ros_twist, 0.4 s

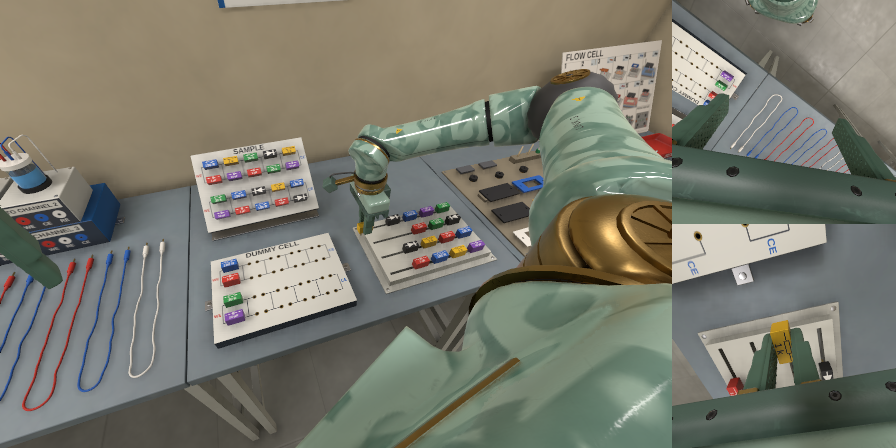R 392 -441 92, 0 0 -100, 90 -43 0, 16. L 340 76 415, 0 0 -100, 0 100 0, 110. Base. Head -44 46. Camera 94 -56 597, 50 -48 -72, -69 -72 0

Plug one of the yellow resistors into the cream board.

right_twist: {linear: {x: 0.116, y: 0.190, z: 0.002}, angular: {x: 0.00, y: 0.00, z: 0.00}}
right_gripper: {position: 0.000}
left_twist: {linear: {x: 0.000, y: 0.000, z: 0.000}, angular: {x: 0.00, y: 0.00, z: 0.00}}
left_gripper: {position: 0.110}
cmd_vel: {linear: {x: 0.000, y: 0.000}, angular: {z: 0.000}}
head: {pan: 0.00, tilt: 0.00}
